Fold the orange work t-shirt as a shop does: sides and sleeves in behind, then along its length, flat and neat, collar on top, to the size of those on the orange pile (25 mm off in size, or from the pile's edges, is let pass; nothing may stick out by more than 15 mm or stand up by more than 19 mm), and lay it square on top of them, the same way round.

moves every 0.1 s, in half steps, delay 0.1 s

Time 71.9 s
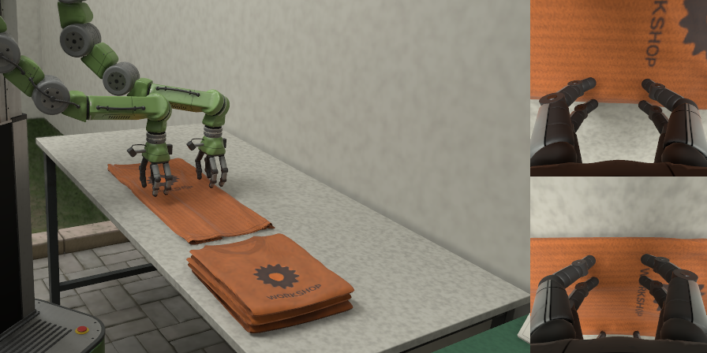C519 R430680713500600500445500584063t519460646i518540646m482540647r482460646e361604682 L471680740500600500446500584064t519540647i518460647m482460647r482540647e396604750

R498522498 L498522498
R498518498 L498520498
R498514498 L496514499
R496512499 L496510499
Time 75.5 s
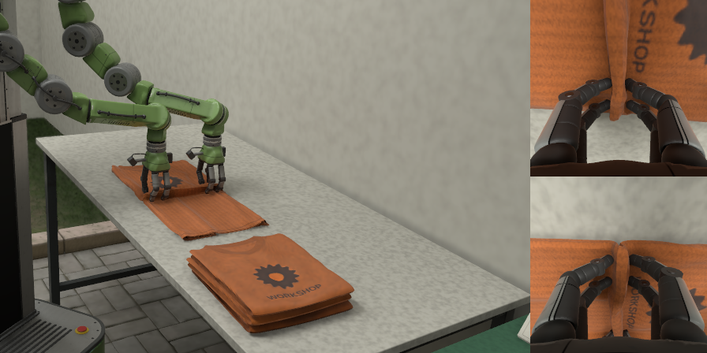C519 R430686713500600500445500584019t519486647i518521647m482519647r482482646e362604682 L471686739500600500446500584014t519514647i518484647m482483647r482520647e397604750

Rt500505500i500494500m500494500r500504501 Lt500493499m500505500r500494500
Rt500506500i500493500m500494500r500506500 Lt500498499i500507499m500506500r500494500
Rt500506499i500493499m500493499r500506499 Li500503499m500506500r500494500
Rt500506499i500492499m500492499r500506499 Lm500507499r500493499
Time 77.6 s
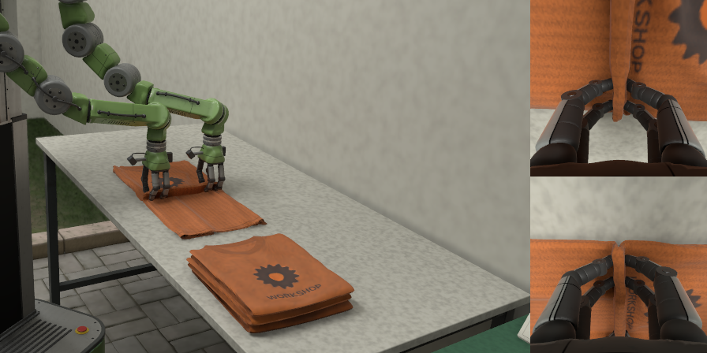C519 R430686713500600500446500584011t518487646i518514645m482513646r482488646e362604682 L471686739500600500446500584011t518514646i518487645m482487646r482514646e396604749

R496498501500504500500t500497500i500504500m500504500r500496500 L500498498500504500500t500502500i500496500m500495500r500504500
R496500501500504500500t500501500i500501500m500501500 L499500496500504500500m500499500r500501500
R498502500i500498500m500499500 L497502496i500502500m500502500r500498500
Rt500505498i500491498m500493498r500507498 Lt500495499i500508498m500508498r500491498
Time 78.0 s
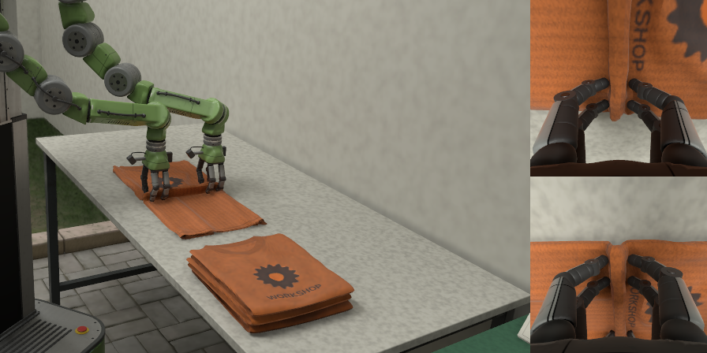C519 R430686714500600500449500586025t518479647i518520646m482521646r482479646e362604682 L471686739500600500449500586026t518521646i518479646m482479646r482521647e397604749

Rt500509497i500485496m500486496r500514496 Lt500491497i500514496m500514496r500485495
Rt500509497 Lt500489497i500516495m500515495r500484494
Rt500504499i500494498m500494498r500506498 Lt500494498i500508497m500508497r500491497
Rt500501500i500499500m500499500r500501500 Lt500498500i500502500m500503499r500496499
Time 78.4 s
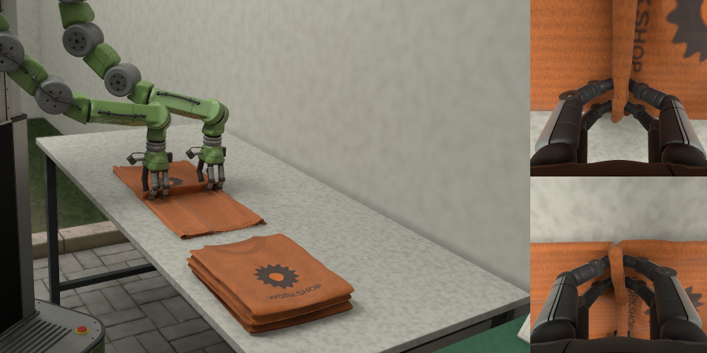C519 R430686714500600500449500586008t518486644i518510644m482511644r482488644e362604682 L471686739500600500449500586007t518513644i518490644m482488644r482512644e397604749

Rt500500501i500501501m500501501r500500501 Lt500500501i500499501m500501501r500498501
Rt500499501i500502501m500502502r500499501 Lt500501501i500498501m500500501r500500501
Ri500502501r500499501 Li500498501m500499501
R496500499m500502501
Rr500499501 Li500499501
R498500498i500501501 Lt500501501r500500501
Li500499501m500500501
Rr500499500 Lr500501500
Rt500500501m500501501
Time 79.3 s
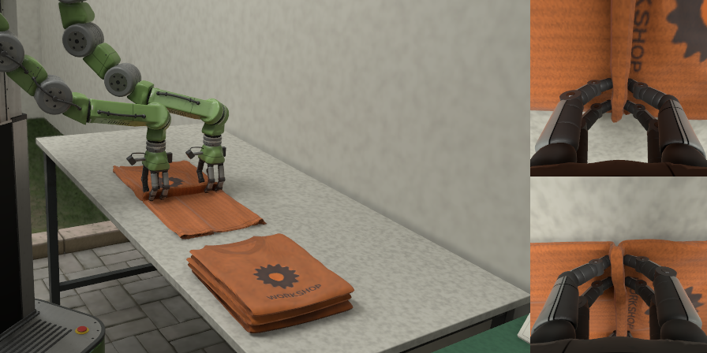C519 R430686714500600500449500586013t518485647i518514646m482515646r482485646e362604682 L471686739500600500449500586013t518515646i518486646m482485647r482514646e397604749

Ri500501500 Lt500499500r500499500
Lr500499500
Ri500499500
Ri500499500 Li500501500
Rt500505498i500493498m500494498r500506498 Lt500496499i500507498m500507498r500493498
R496500501t500513494i500482492m500482492r500518492 L500500498t500487495i500519492m500518492r500481492
Rt500521490i500471484m500471485r500529485 Lt500479490i500530484m500530484r500470484
Rt500523488i500468480m500469481r500532481 Lt500476487i500533480m500534480r500466479
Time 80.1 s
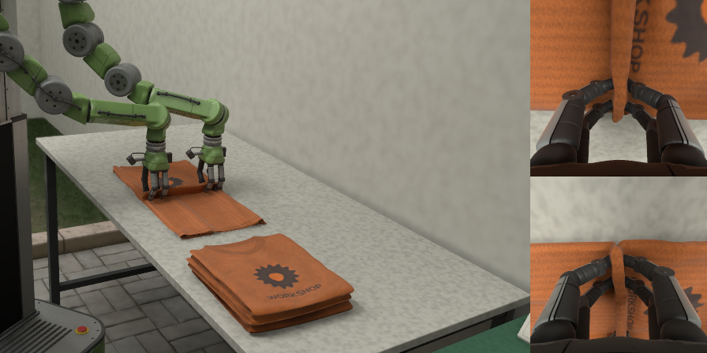C519 R430686714500600500449500586005t518489645i518509645m482510644r482489644e362604682 L471686739500600500449500586005t518511645i518490645m482489645r482510646e397604749

Rr500531482
Rm500470482
Rr500531482
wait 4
L497500496
hold
hold
hold
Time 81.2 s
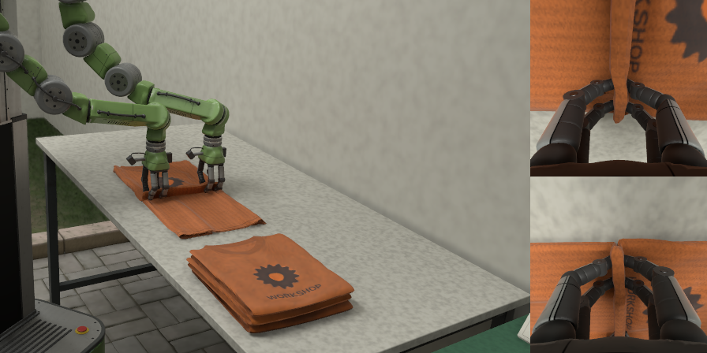C519 R430686714500600500449500586004t518490645i518509645m482510644r482489644e362604682 L471686738500600500449500586004t519510645i518490645m482490645r482510645e397604749

R498496498 L498496498
R497494496 L500494498
R499488494 L501488496
R501484494 L501482494
R503478491 L502476489
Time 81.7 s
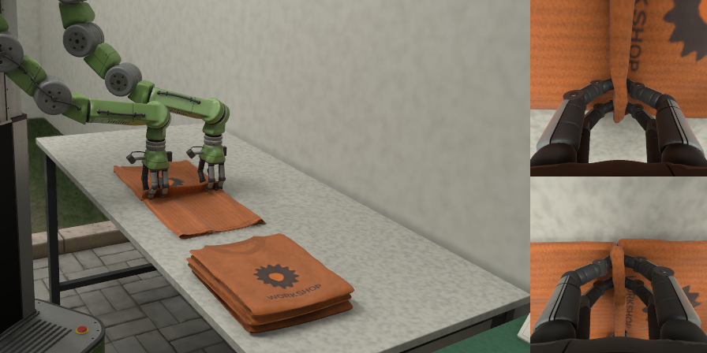C519 R430684713500600500449500586004t518490645i518509645m482510644r482490644e361604682 L472684738500600500449500586004t519510645i518490645m482490645r482510645e397603749

R504474487 L506474487
R507468481 L509468482
R510466476 L510466478
R513466471 L514464473
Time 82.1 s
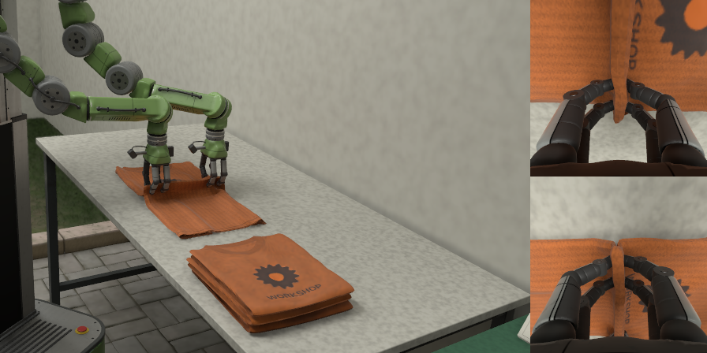C519 R432678710500600500449500586004t518490645i518509645m482510644r482490644e361604680 L474678735500600500449500586004t519510645i518490645m482490645r482510645e399602748

R515466471 L515464469
R517466469 L517464469
R514466467 L517466469
R514466467 L515466469
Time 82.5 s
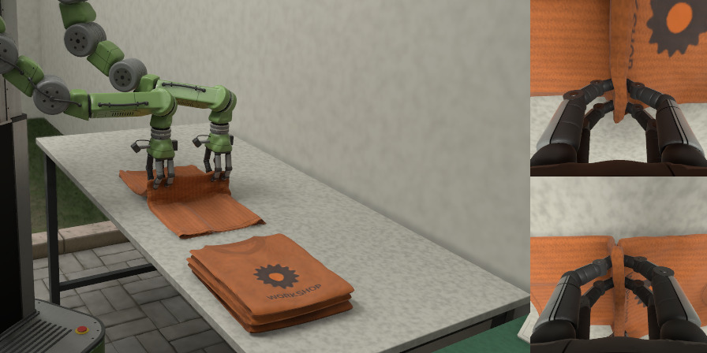C519 R435672704500600500449500586004t518490645i518509645m482510644r482490644e362603679 L477672729500600500449500586004t519510645i518490645m482490645r482510645e402599746

R514466467 L516464467
R517466469 L516466467
R518470466 L516468467
R518472464 L516472467
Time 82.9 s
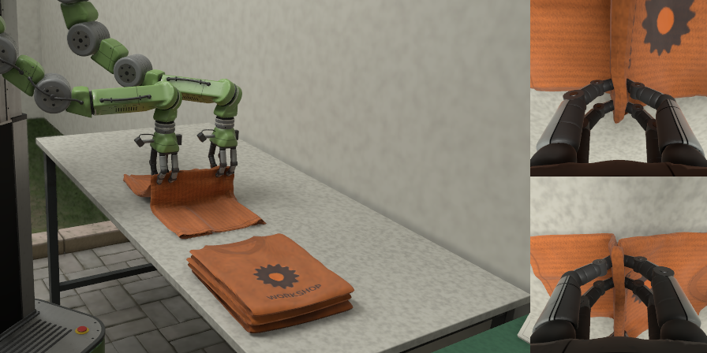C519 R439665697500600500449500586004t518490645i518509645m482510644r482490644e365601676 L482665721500600500449500586004t519510645i518490645m482490645r482510645e407594741

R518476464 L518474464
R516478465 L518476462
R516480465 L516480465
R517484469 L513484469
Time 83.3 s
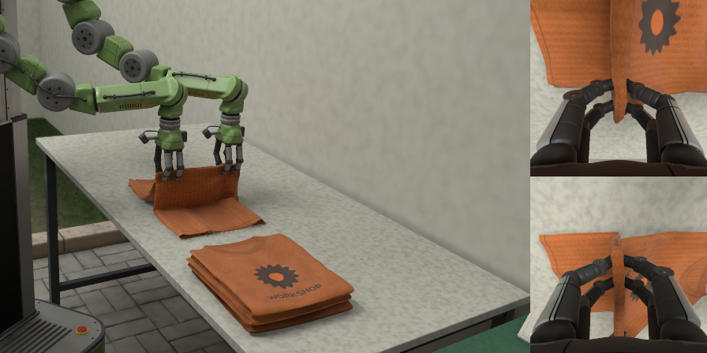C519 R443661690500600500449500586004t518490645i518509645m482510644r482490644e367599674 L485661715500600500449500586004t519510645i518490645m482490645r482510645e411590738

R514488473 L512486474
R508492478 L510490478
R507492483 L507492483
R504494487 L504494489
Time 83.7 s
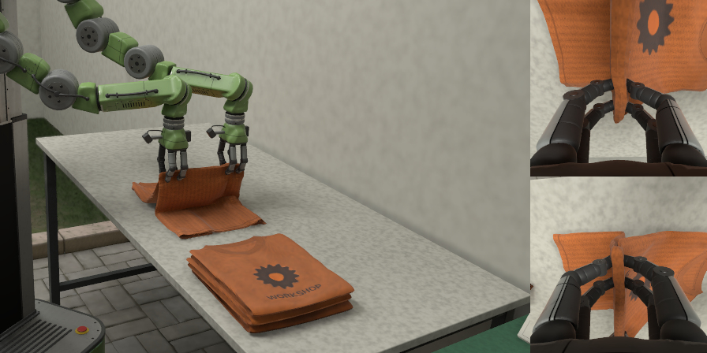C519 R446659685500600500449500586004t518490645i518509645m482510644r482490644e370597672 L489659709500600500449500586004t519510645i518490645m482490645r482510645e416585734

R501496492 L501496494
R499498496 L497498496
hold
hold
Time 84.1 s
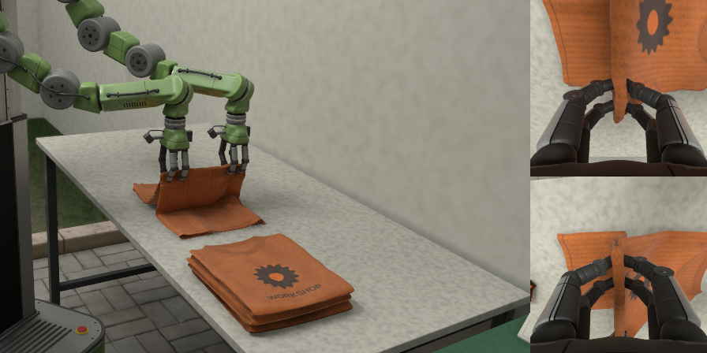C519 R447658684500600500449500586004t518490645i518509645m482510644r482490644e370597671 L489659708500600500449500586004t519510645i518490645m482490645r482510645e417584734

hold
hold
hold
L496496501
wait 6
B501499500
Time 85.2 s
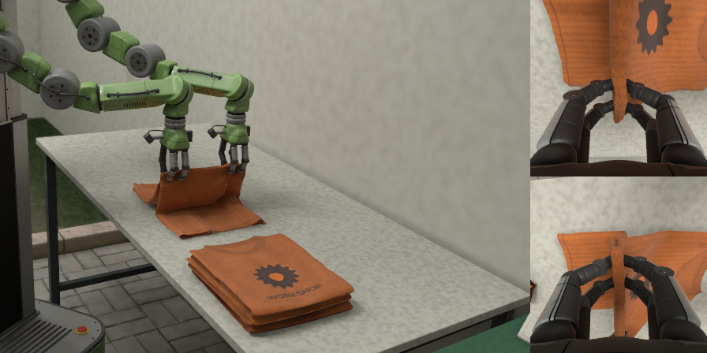C519 R447658684500600500449500586004t518490645i518509645m482510644r482490644e370597671 L489658709500600500449500586004t519510645i518490645m482490645r482510645e417584734

B508494500
B519486500
B530478501
B538472501
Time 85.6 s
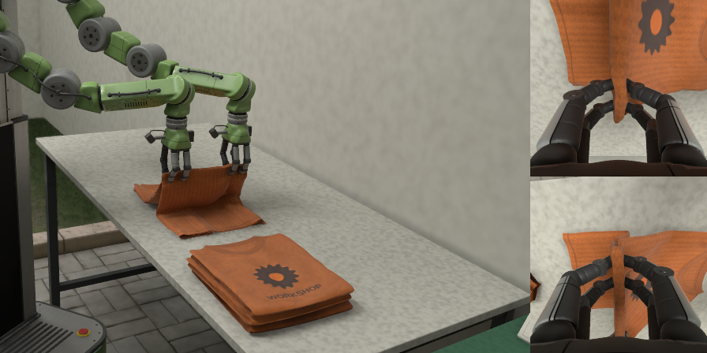C519 R451658678500600499449501586004t518490645i518509645m482510644r482489644e375597664 L493658703500600499449501586004t519510645i518490645m482490645r482510645e422584727

B543468501
B543467500
B539470500
B532476500
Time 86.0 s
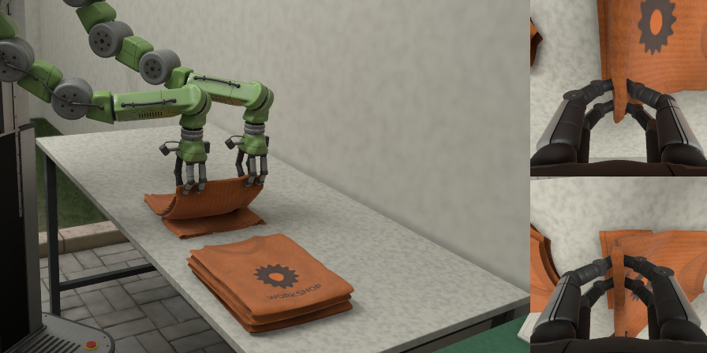C519 R464659656500600501449499586004t518490645i518509645m482510644r482490644e386597645 L506659681499600501449499586004t519510645i518490645m482490645r482510645e433584708

B522484501
B510492501
hold
hold
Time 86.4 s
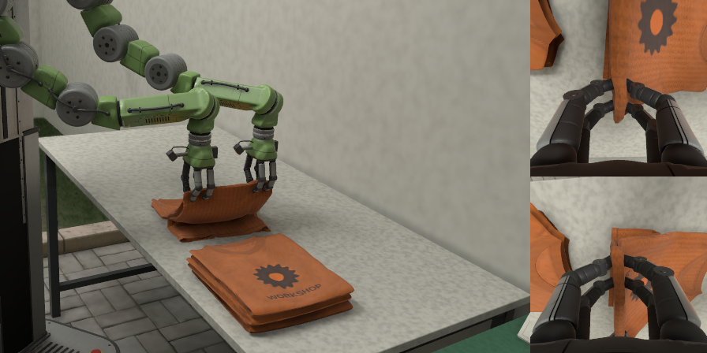C519 R467658651500600500449500586004t518490645i518509645m482510644r482490644e390597639 L509659676500600500449500586004t519510645i518490645m482490645r482510645e436585702

L496496503
hold
hold
hold
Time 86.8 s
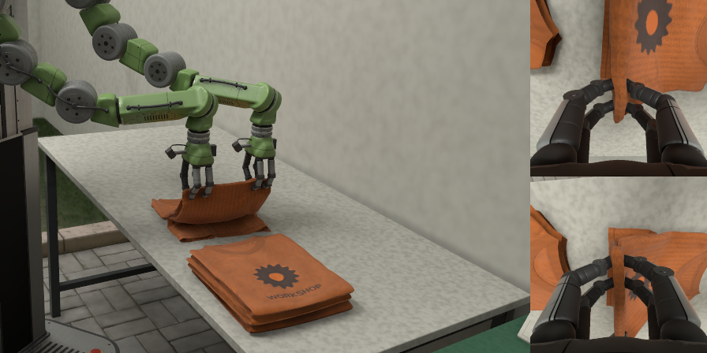C519 R467658652500600500449500586004t518490645i518509645m482510644r482490644e390597639 L509658677500600500449500586004t519510645i518490645m482490645r482510645e436584702

hold
hold
hold
hold
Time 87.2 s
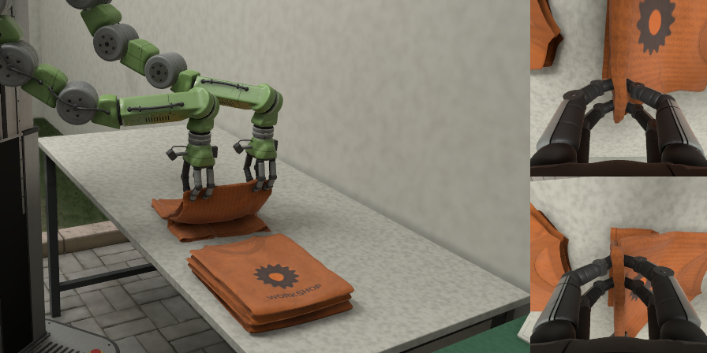C519 R467658652500600500449500586004t518490645i518509645m482510644r482490644e390597639 L509658677500600500449500586004t519510645i518490645m482490645r482510645e436584702

hold
hold
hold
R497496496 L497494496
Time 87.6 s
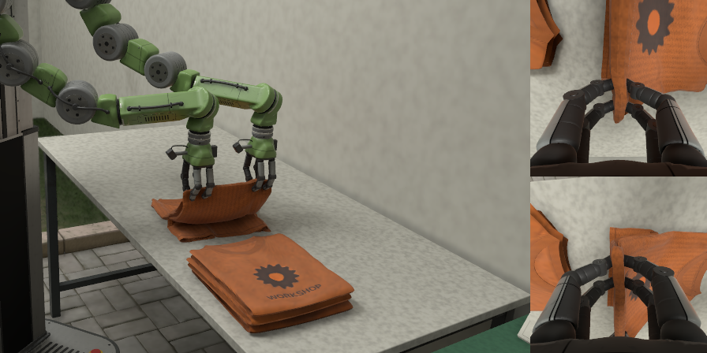C519 R467658652500600500449500586004t518490645i518509645m482510644r482490644e390597639 L509658677500600500449500586004t519510645i518490645m482490645r482510645e436584702

R497490496500500498500 L499490496498502498500
R499482494498500498500 L499482494
R501478492496500499500 L501476492498500498500
R504470487495500497500 L502468486495500497500
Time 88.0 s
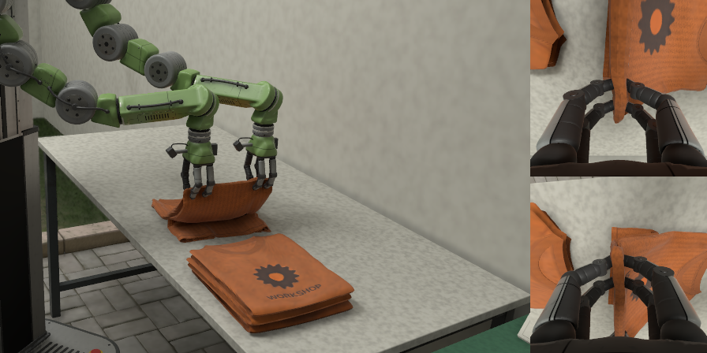C519 R467656651501600498449502586004t518490645i518509645m482510644r482489644e390596639 L510656676501600499449501586004t519510645i518490645m482490645r482510645e436584702

R505464483495500497500 L504464485495500497500
R503456483493500497500 L504456485493500497500
R504450485491500495500 L506450485493500495500
R502448487491500495500 L502448487491500493500
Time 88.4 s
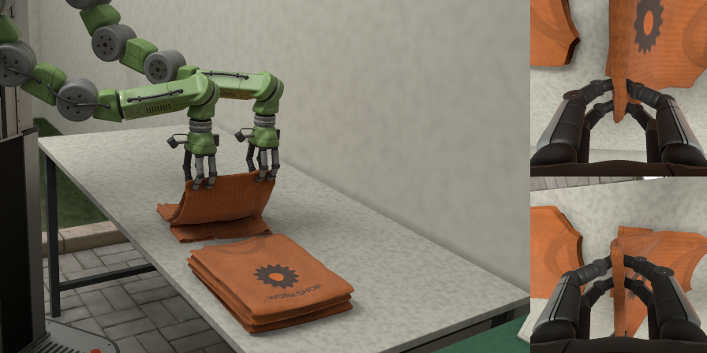C519 R469647647504600494449507586004t518490645i518509645m482510644r482489644e390594639 L511647672503600494449507586004t519510645i518490645m482490645r482510645e436582702

R502448489491500495500 L500446490491500493500
R501446492491500493500 L501444492491500495500
R501446492491500493500i500469481 L501444492489500496500
R498446490489500496500 L499446492489500496500
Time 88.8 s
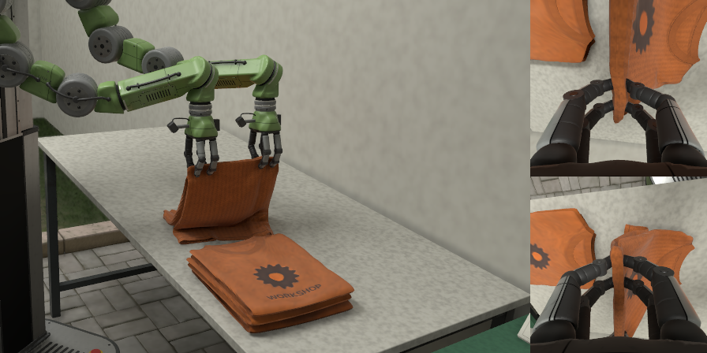C519 R470636645508599488450515585003t518490645i518509645m482509644r482489645e390592640 L512636670508599487450515585004t519510645i518490645m482490645r482510645e434581703

R499446492489500496500 L499446492491500493500
R499446494489500494500 L499446492491500493500
R499446492489500494500r500532481 L499446492489500494500
R497446492489500494500 L497446494489500494500
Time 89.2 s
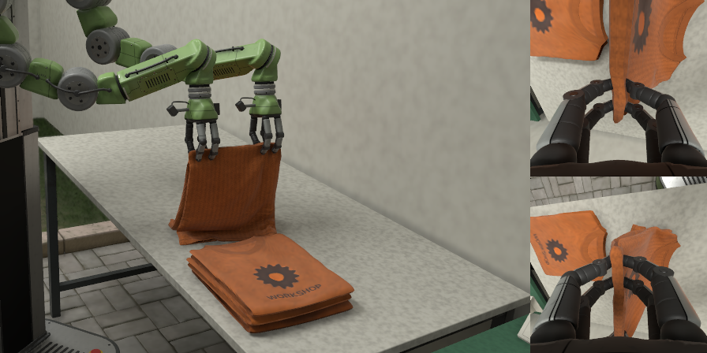C519 R470626644512597481450522584003t518489645i518509644m482509644r482489645e390589641 L513626669511598481450522584004t519510645i518490645m482490645r482510645e433579704

R497446492489500494500t500522488 L497444494489500494500
R497446492489500494500 L495446493489500494500
R494448491489500494500 L494446491489500494500
R492452489491500495500 L494450487491500495500
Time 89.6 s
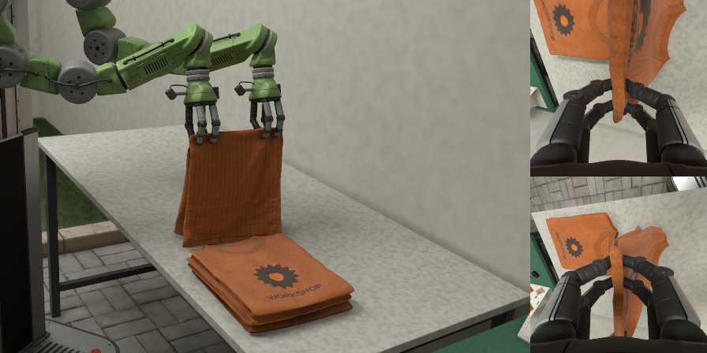C519 R470614642517595472452532581003t518489645i518509644m482509644r482489645e390584643 L513614667517595472452532581004t519510645i518490646m482490645r482510645e431577706

R489456486493500495500 L491456485493500497500
R489464486493500497500 L489464486495500497500
R489472486 L487474486495502497500
R490480490498500498500 L490482490
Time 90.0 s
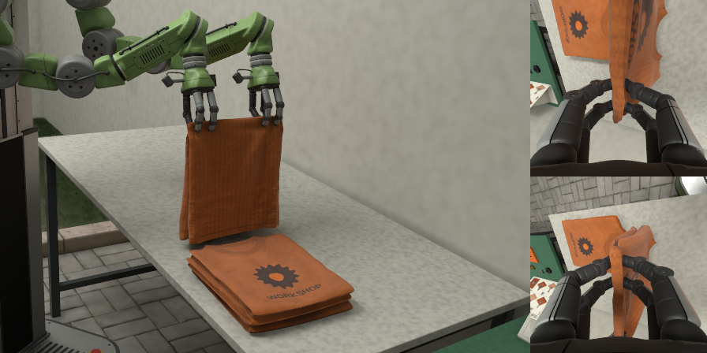C519 R469607639519593468452537580003t518489645i518509644m482509644r482489645e389580643 L511606664519593468453537580004t519510645i518490646m482490645r482509645e430575706

R493488493 L493488495
L495492497
R498496498
hold
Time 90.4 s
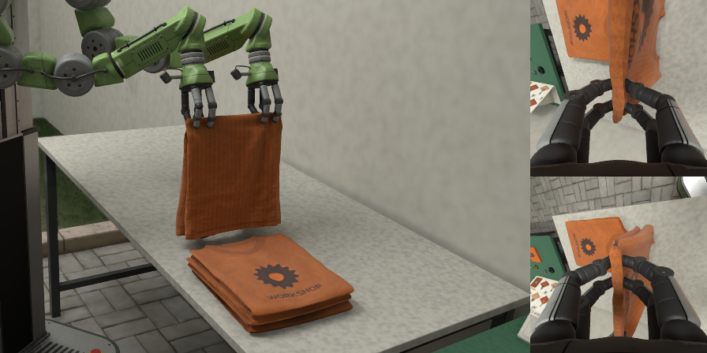C519 R468605638519593468453537580003t518489645i518509644m482509644r482489645e388580642 L511605663519593468453537580004t519510645i518490646m482490645r482509645e430574705

hold
L496498501
hold
hold
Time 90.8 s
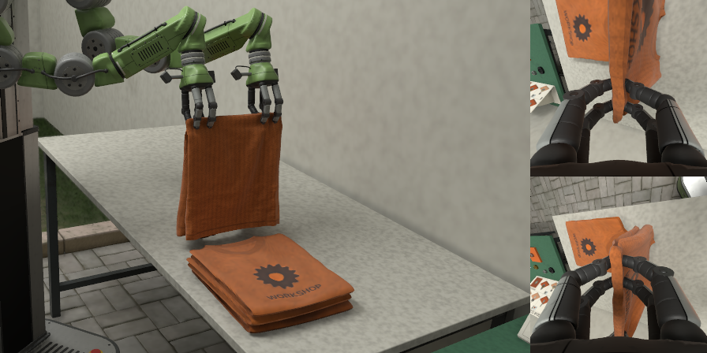C519 R468605638519593468453537580003t518489645i518509644m482509644r482489645e388580642 L511605663519593468453537580004t519510645i518490646m482490645r482509645e430575706

hold
hold
hold
B502498500
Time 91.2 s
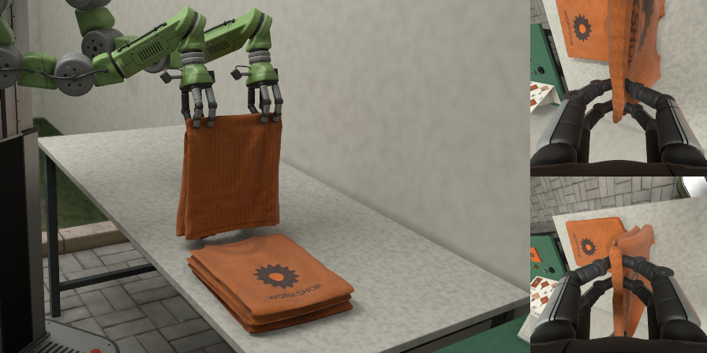C519 R468605638519593468453537580003t518489645i518509644m482509644r482489645e388580642 L511605663519593468453537580004t519510645i518490646m482490645r482509645e430575706

B509490500
B519479499
B529469499
B536461499
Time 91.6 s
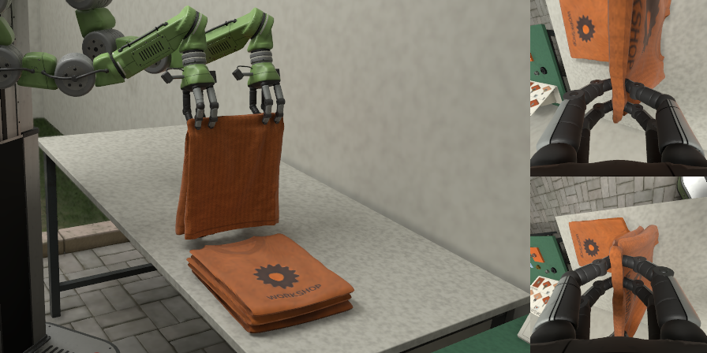C519 R471604631519592467453538580003t518489645i518509644m482509644r482489645e392580633 L513605655519593467453538580004t519510645i518490646m482490645r482509645e434574696

B541456499
B541455499
B538459499
B532466499
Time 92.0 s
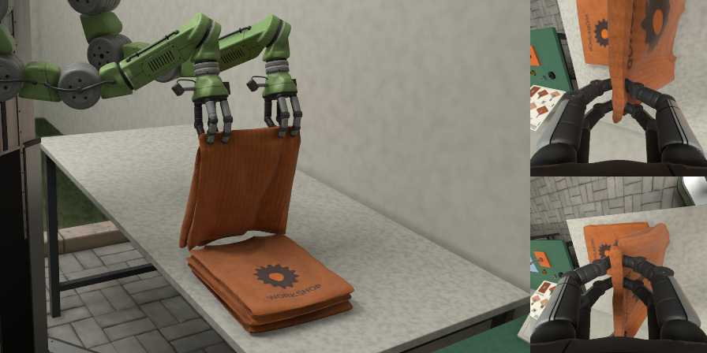C519 R482606603519593469453537580003t518489645i518509644m482509644r482489645e401580609 L524606628518593468453536581004t519510645i518490646m482490645r482509645e443574672

B523475500
L493494516498500498500 B512487500
hold
hold
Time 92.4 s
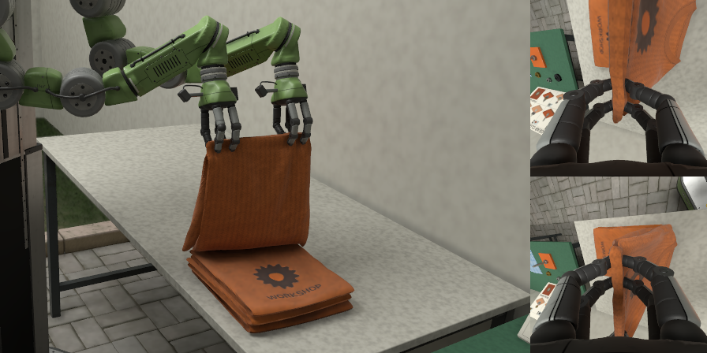C519 R484605595519593468453537580003t518489645i518509644m482509644r482489645e403580601 L527605620519593468454537580004t519510645i518490646m482490645r482509645e445575664

hold
L498500498
hold
hold
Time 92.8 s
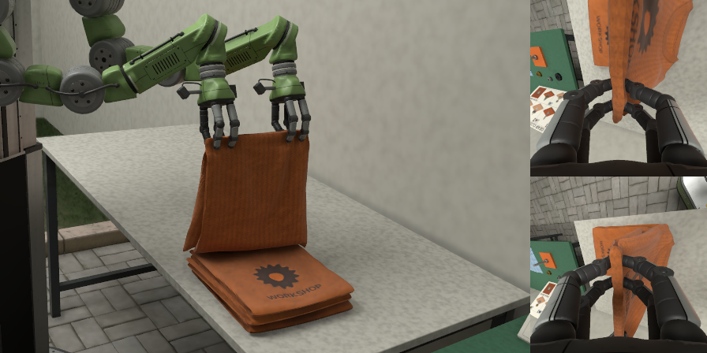C519 R484605597519593468453538580003t518489645i518509644m482509644r482489645e404580601 L526605622519593467454538580004t519510645i518490646m482490645r482509645e446575664

hold
hold
hold
hold
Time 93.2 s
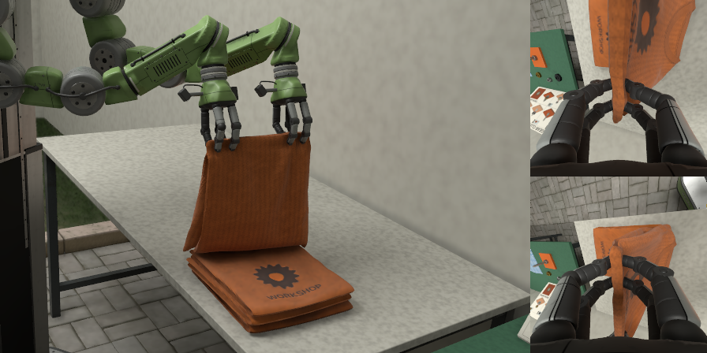C519 R484605596519593468453537580003t518489645i518509644m482509644r482489645e404580601 L526605621519593468454537580004t519510645i518490646m482490645r482509645e446575664

hold
hold
hold
hold
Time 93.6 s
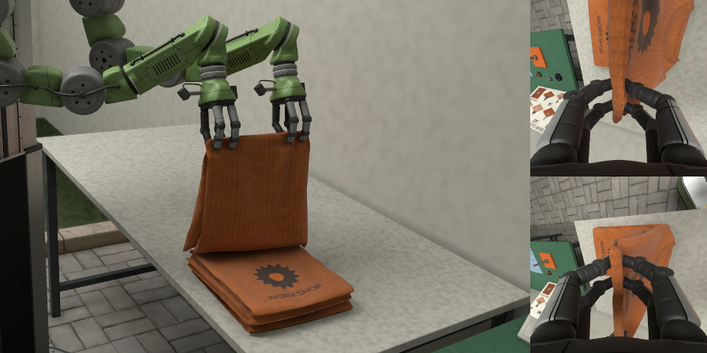C519 R484605596519593468453537580003t518489645i518509644m482509644r482489645e404580601 L526605621519593468454538580004t519510645i518490646m482490645r482509645e446575664

hold
hold
hold
hold
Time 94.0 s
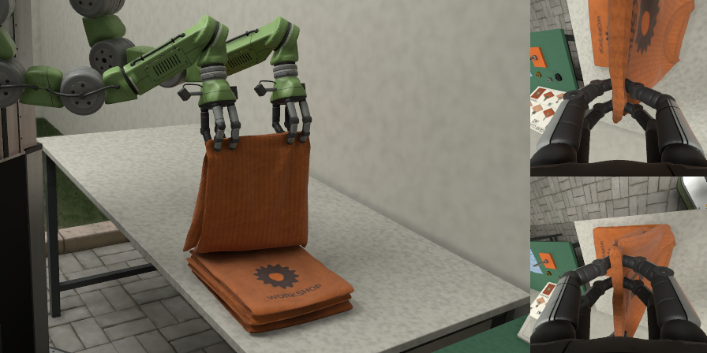C519 R484605596519593468453537580003t518489645i518509644m482509644r482489645e404580601 L526605621519593468454538580004t519510645i518490646m482490645r482509645e446575664

hold
hold
hold
hold
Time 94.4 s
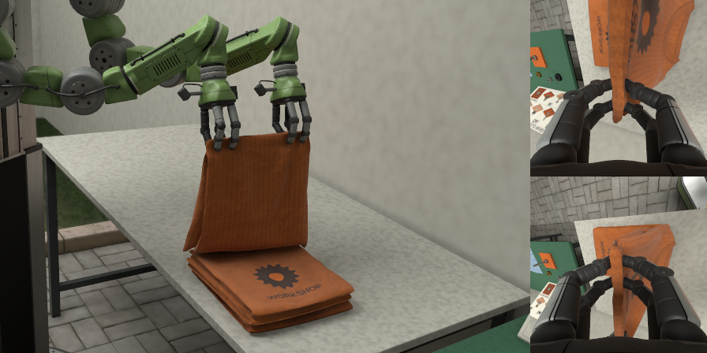C519 R484605596519593468453537580003t518489645i518509644m482509644r482489645e404580601 L526605621519593468454537580004t519510645i518490646m482490645r482509645e446575664

hold
hold
hold
hold
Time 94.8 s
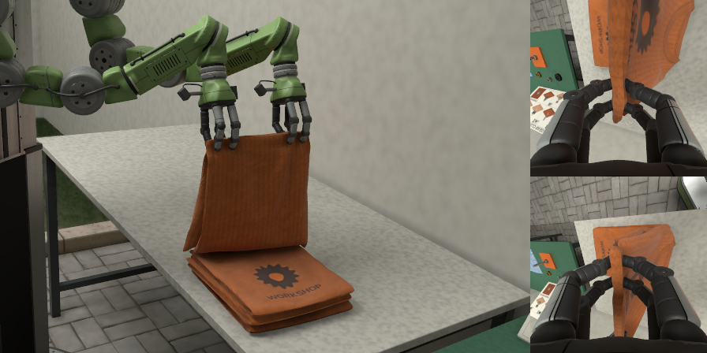C519 R484605596519593468453537580003t518489645i518509644m482509644r482489645e404580601 L526605621519593468454538580004t519510645i518490646m482490645r482509645e446575664

hold
hold
hold
hold
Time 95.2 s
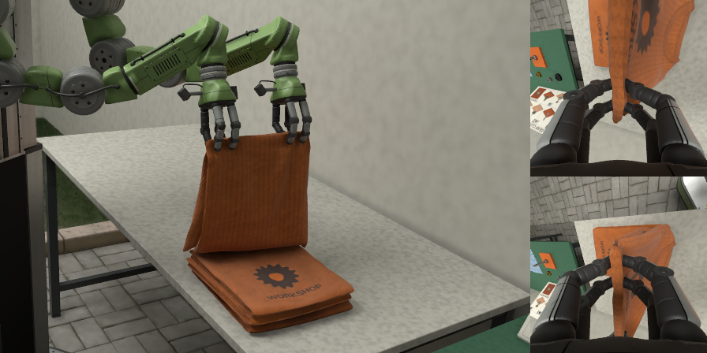C519 R484605596519593468453537580003t518489645i518509644m482509644r482489645e404580601 L526605621519593468454538580004t519510645i518490646m482490645r482509645e446575664

hold
hold
R497502496 L498502498
R497506496 L497506496500498500500
